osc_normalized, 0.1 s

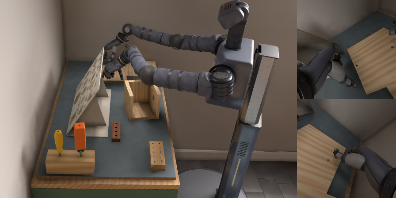R 757 -290 60, -3 7 -100, 93 37 0, 5, tips 71 61 100, 18 101 125, 4 62 112, -13 67 115, -27 73 111. L 673 -83 60, 5 -13 -99, -93 -37 0, 71, tips 15 12 123, 16 -104 124, 6 -43 74, -10 -40 67, -21 -39 60. Base. Camera 87 1571 1093, 18 -81 -55, -96 -26 8

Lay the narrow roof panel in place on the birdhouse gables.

[0.000, 0.000, 0.000, 0.000, 0.000, 0.000, -0.39, -0.019, -0.034, -0.011, 0.000, 0.000, 0.000, 0.000, 0.000, 0.000, -0.002, 0.009, -0.061, -0.004, 0.014, -0.095, 0.000, 0.000, 0.000, 0.000, 0.000, 0.000, -0.48, 0.000, 0.000, 0.000, 0.000, 0.000, 0.000, 0.000, 0.000, 0.000, 0.000, 0.000, 0.000, 0.000, 0.000, 0.000, 0.000, 0.000, 0.000]
